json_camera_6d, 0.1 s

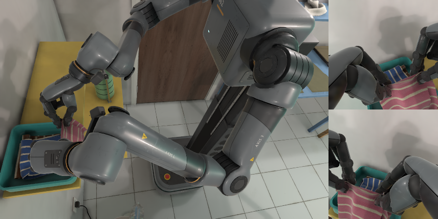R -279 33 546, -11 88 47, -96 3 -28, 0, tips 17 36 124, 24 51 125, 6 48 125, -14 43 56. L -265 96 503, -28 12 95, 96 -2 28, 0, tips 16 -35 124, 24 -50 125, 6 -48 125, -14 -43 56. Base. Camera 1026, 14 -56 -82
{"right": {"position": [-0.279, 0.033, 0.546], "rotation": [0.263, 0.482, -0.835, -0.958, 0.030, -0.284], "gripper": 0.000, "thumb": [0.017, 0.036, 0.124], "index": [0.024, 0.051, 0.125], "middle": [0.006, 0.048, 0.125], "ring": [-0.014, 0.043, 0.056]}, "left": {"position": [-0.265, 0.096, 0.503], "rotation": [-0.054, -0.992, 0.111, 0.959, -0.021, 0.282], "gripper": 0.000, "thumb": [0.016, -0.035, 0.124], "index": [0.024, -0.050, 0.125], "middle": [0.006, -0.048, 0.125], "ring": [-0.014, -0.043, 0.056]}, "base": [0.000, 0.000, 0.000]}

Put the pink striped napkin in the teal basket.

{"right": {"position": [-0.291, 0.036, 0.547], "rotation": [0.248, 0.481, -0.841, -0.965, 0.049, -0.257], "gripper": 0.000, "thumb": [0.021, 0.067, 0.109], "index": [0.023, 0.033, 0.117], "middle": [0.006, 0.033, 0.115], "ring": [-0.013, 0.042, 0.057]}, "left": {"position": [-0.276, 0.100, 0.504], "rotation": [-0.077, -0.992, 0.102, 0.965, -0.048, 0.259], "gripper": 0.000, "thumb": [0.021, -0.067, 0.110], "index": [0.022, -0.032, 0.117], "middle": [0.006, -0.034, 0.116], "ring": [-0.013, -0.042, 0.057]}, "base": [0.000, 0.000, 0.000]}
